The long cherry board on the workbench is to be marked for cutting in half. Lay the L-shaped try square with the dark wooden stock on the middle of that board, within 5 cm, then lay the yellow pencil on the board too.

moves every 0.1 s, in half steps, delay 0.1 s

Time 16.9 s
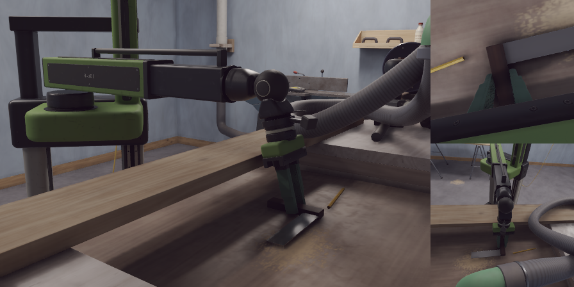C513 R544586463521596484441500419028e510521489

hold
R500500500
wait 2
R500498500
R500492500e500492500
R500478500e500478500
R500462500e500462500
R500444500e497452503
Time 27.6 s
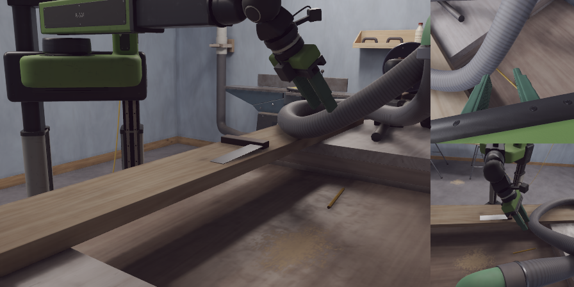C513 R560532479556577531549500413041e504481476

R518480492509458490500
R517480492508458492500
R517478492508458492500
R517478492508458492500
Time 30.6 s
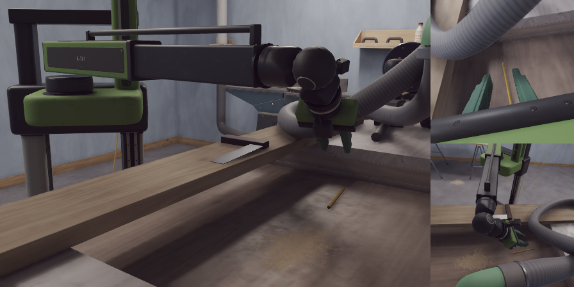C513 R566555476537567565587500451038e524511450

R500558500e500554498
R500562500e502554500
R500560500e500554500
R500560500e502554500
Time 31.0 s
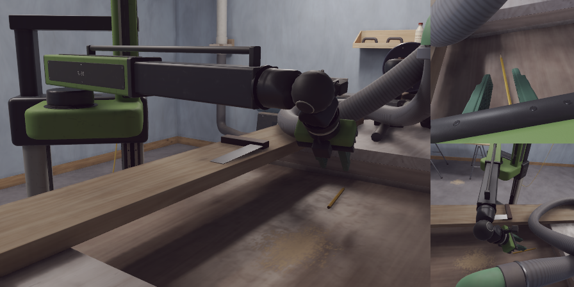C513 R566565476537567565587500451038e524521450

R500560500e500554500
R498556500e500554498
R498548500e498554493
R500536500e500542494
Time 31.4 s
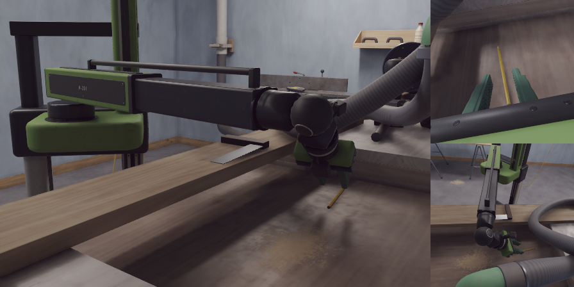C513 R566576476537566565587500451038e524533450

R500520498e501524496
Re500510498
hold
R500500500
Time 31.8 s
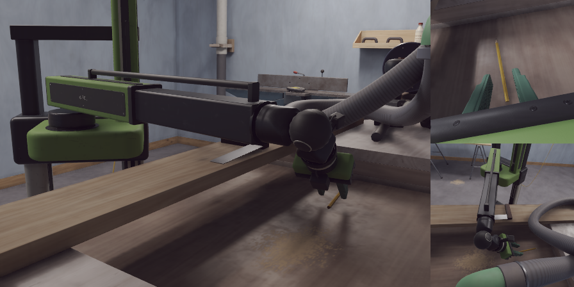C513 R566580476537566566587500451038e524536450

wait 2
R500502500500500502500
R501506502497500503500
R503510505
R505512505495500503500
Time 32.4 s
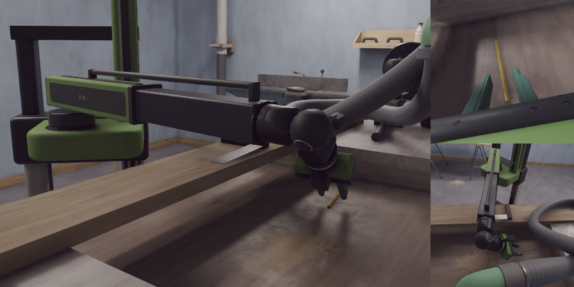C513 R566581476536566565587500451038e524536450

R505514505493500504500
R505514505493500504500
R503514503493500504500
R502514500493500504500
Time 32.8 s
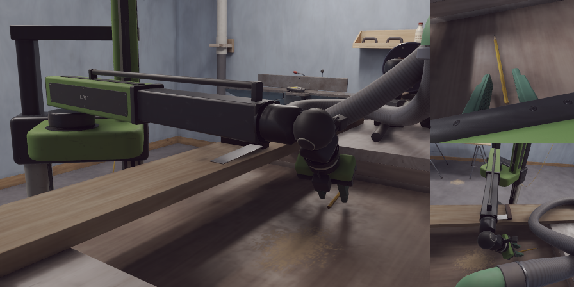C513 R567583477535570563587500451038e526536452

R500516500493500504500
R500516500490500506500
R500516500490500506500
R500500500502500500500
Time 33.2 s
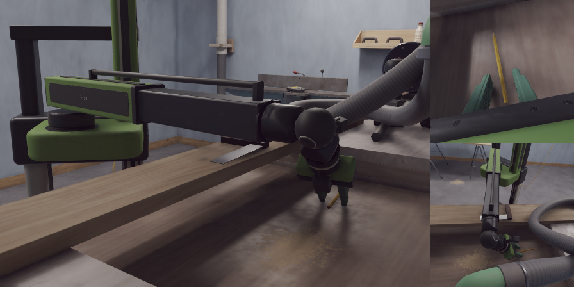C513 R567585478533573560587500451037e527536454

hold
hold
R500500500500500500500
hold
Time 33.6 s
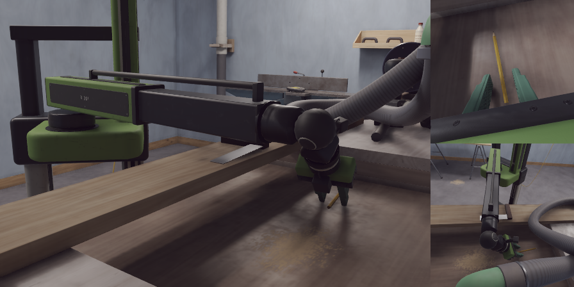C513 R567585478534572561587500451038e526536454

hold
hold
R502498500500500500463
hold
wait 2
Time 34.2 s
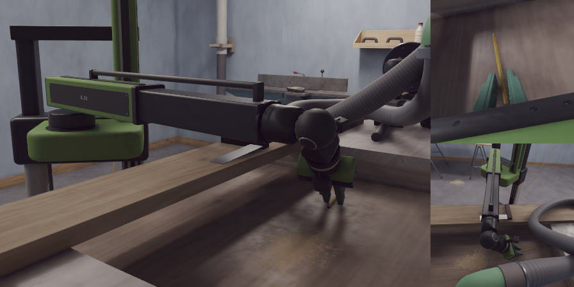C513 R567585478534572561587500451012e527536454

hold
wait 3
R500496500
R500488500e500488500
R500472500e500472500
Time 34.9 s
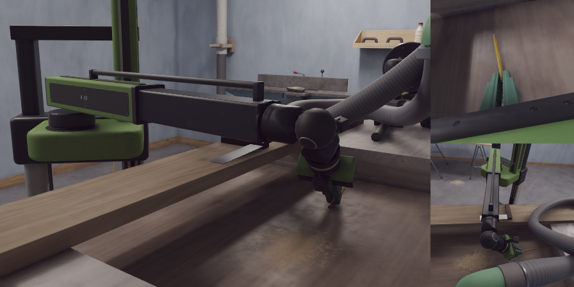C513 R567584478534572561587500451006e527536454

R500456500e500458498
R500440500e499448496
R500428500e496444491
R500430500e496444493
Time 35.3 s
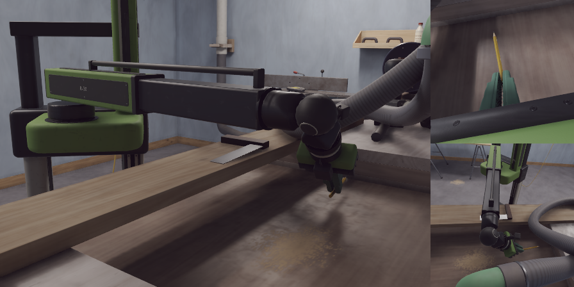C513 R567575478534571561587500451006e526527454

R500436500e499444496
R500438500e500446498
R500438500e500446498
R500438500e500446498
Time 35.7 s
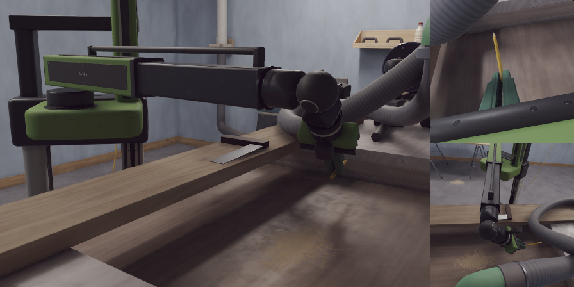C513 R567566478534571562587500451006e526520453

R500438500e499446498
R500438500e500446498
R500444500e500446500
R500454500e503448505
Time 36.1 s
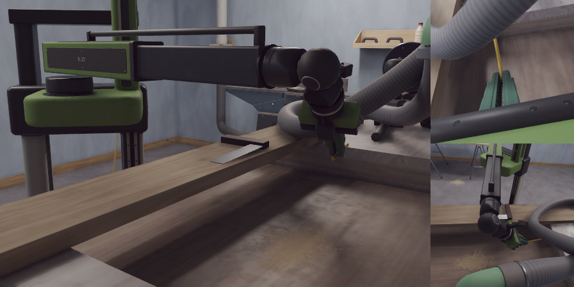C513 R567555478534571562587500451006e526507453

R500470500498500501500e503464503
hold
hold
hold
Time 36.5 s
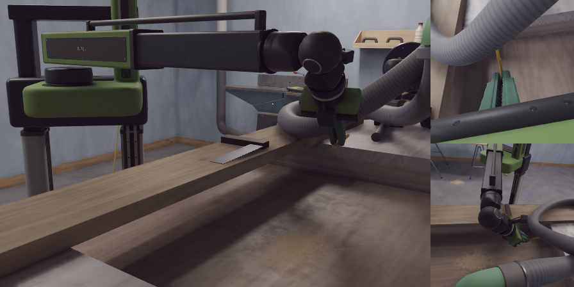C513 R567551478534572561587500451006e527503454

R490500483500508500500
R478498465500516500500
R456498439500528500500
R437498424500536500500
R419500420498540500500
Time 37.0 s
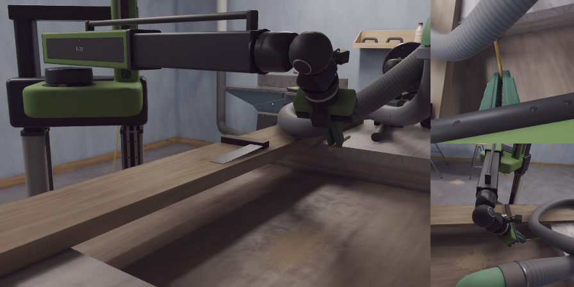C513 R564551473539572558583500444006e521503451

R408500423498538500500
R400500431498534500500
R392500437500532502500
R388500447500528502500
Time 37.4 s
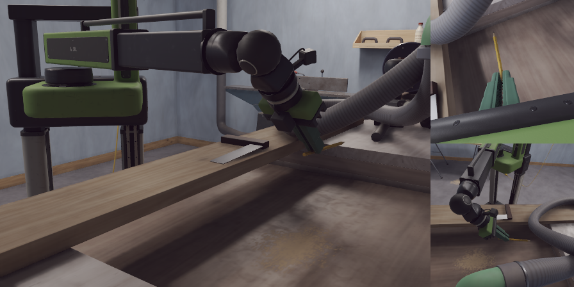C513 R549551459552571547568500427006e499503446

R386500454500526502500
R383502464500522500500
R380502469500520500500
R379502473500518500500
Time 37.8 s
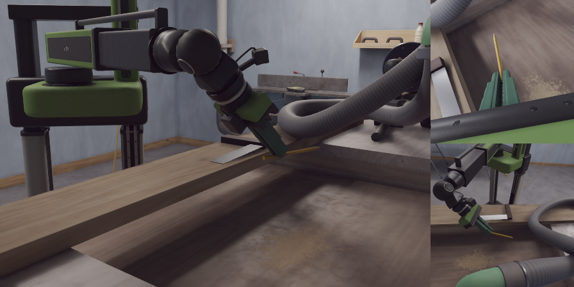C513 R529551450559572538555500416006e476503445

R378500475500516502500
R380500478500514502500
R379500480501514502500
R377502479502512500500
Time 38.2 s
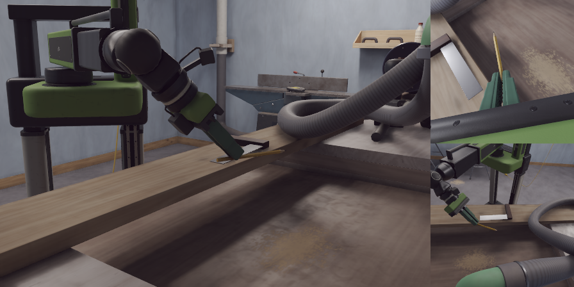C513 R505551445563572531545499411006e450503447

R377502479500512500500
R378502475500512500500
R383502474500512502500
R395502473500510502500
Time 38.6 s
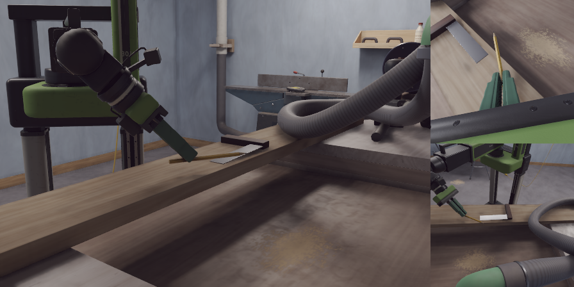C513 R486551441565571527538500408006e435503447

R415502476500508502500
R438500482500506502500
R458500487500506500500
R477500492
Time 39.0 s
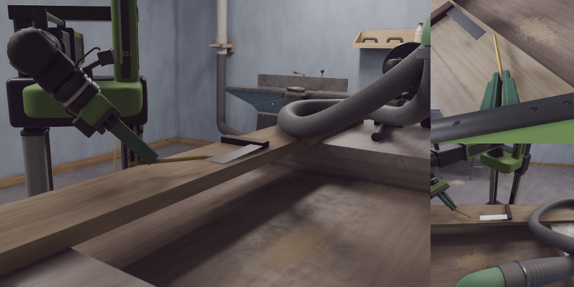C513 R470551437566572523533500406006e420503446

hold
hold
hold
hold
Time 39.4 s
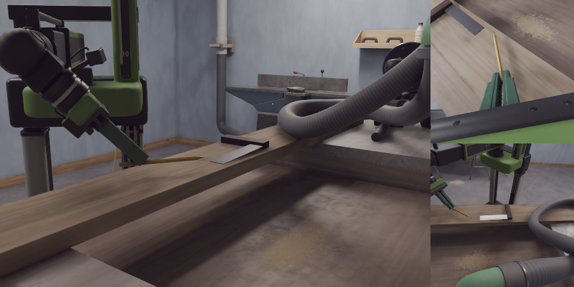C513 R468551436566571522532500405006e418503446

R500510500e502508499
R500522500e502520499
R500532500e500530498
R500528500e500528498
hold
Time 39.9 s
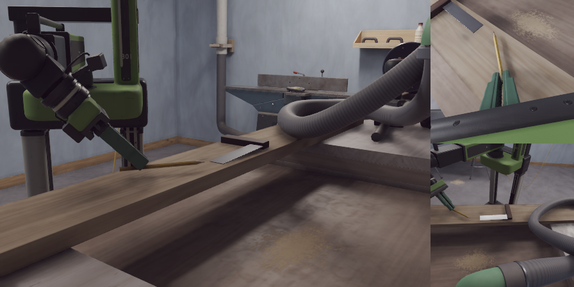C513 R468555436566571522532500405006e418507446

hold
hold
R500500500500500502524
hold
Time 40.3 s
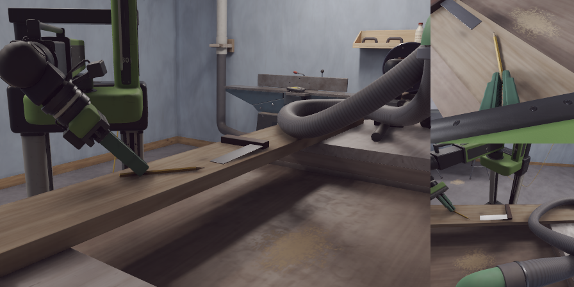C513 R468556436566571522532500405006e418508446

hold
hold
hold
hold
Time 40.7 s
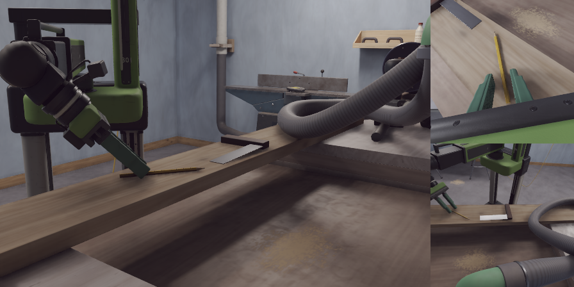C513 R468556436566572522532500405030e418508446

hold
hold
R500494498e501494496
R500480498e501480496
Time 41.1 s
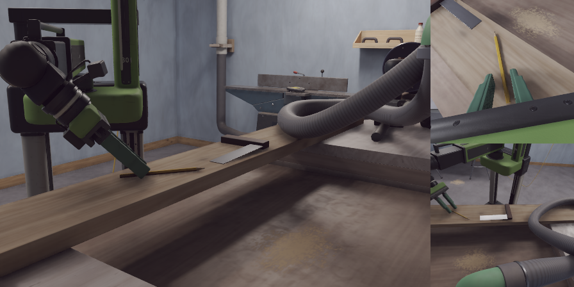C513 R468556436566572522532500405030e418508446

R500462500e500464498
R500446500e497452497
R500434500e493446496
R500430500e493444494
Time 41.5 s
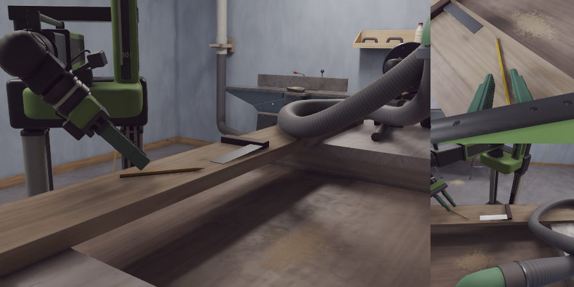C513 R468551436566572522532500405030e418503446

R500434500e495444497
R500436500e497446497
R500438500e499446498
R500440500e500446498
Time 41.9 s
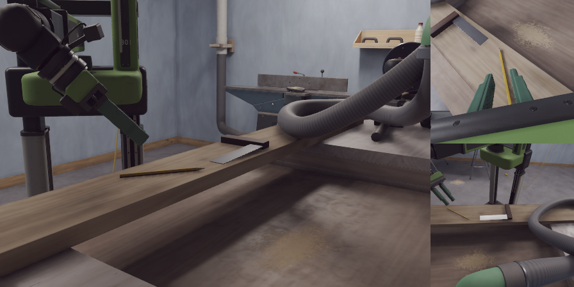C513 R468539436567571522532500405030e417490446

R500450500e504446499
R500466500e504462499
R500484500500500502500e502482499
hold
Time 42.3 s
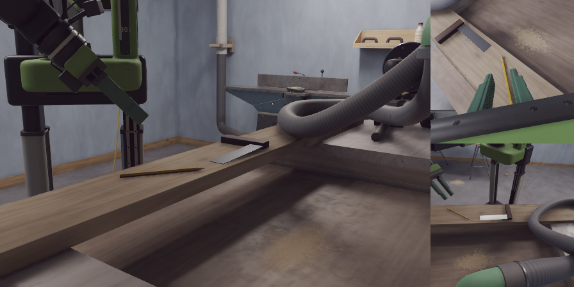C513 R468531436566572522532500405030e418483446

hold
hold
hold
hold
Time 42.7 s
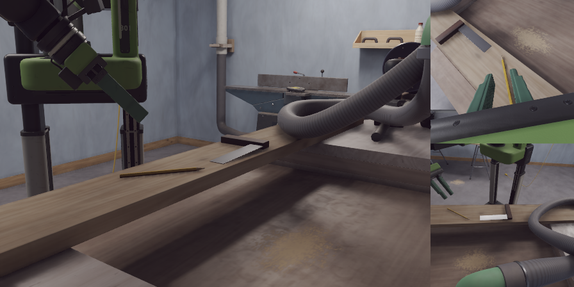C513 R467531436566572522532500405030e418483446

hold
hold
hold
hold
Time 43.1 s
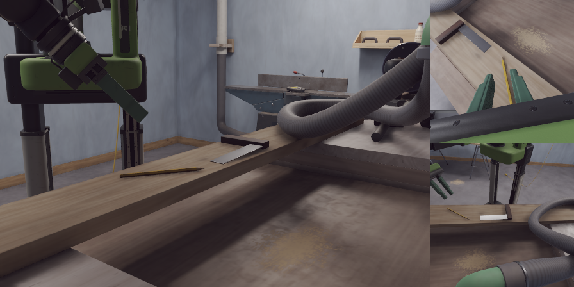C513 R467531436566572522532500405030e418483446

hold
hold
hold
hold
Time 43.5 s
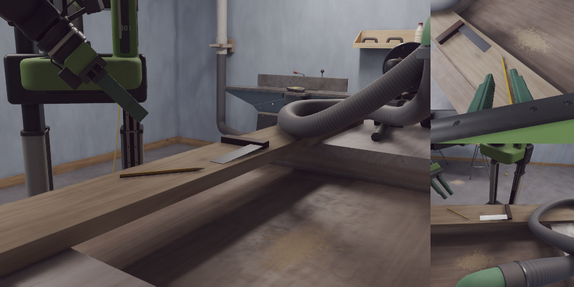C513 R467531436566572522532500405030e418483446

done
